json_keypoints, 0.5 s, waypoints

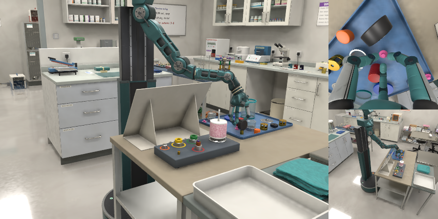R 434 413 46, 0 0 -100, -80 -60 0, 23, tips 0 -20 152, 17 10 152, -17 10 153. Base. Camera 1700 -431 508, -91 31 -26, 32 95 1
{"arm": {"points": [433.4, 413.1, 166.1, 450.9, 425.9, 46.1, 416.4, 399.9, 46.1], "thumb": [0.0, -19.9, 152.2], "index": [17.3, 10.0, 152.5], "middle": [-17.0, 9.8, 152.7]}, "base": [0.0, 0.0, 0.000]}

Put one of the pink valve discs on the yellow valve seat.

{"arm": {"points": [434.4, 413.0, 151.4, 449.7, 424.2, 31.4, 419.4, 401.4, 31.4], "thumb": [0.0, -16.9, 152.2], "index": [14.3, 8.0, 152.5], "middle": [-13.0, 7.3, 152.7]}}
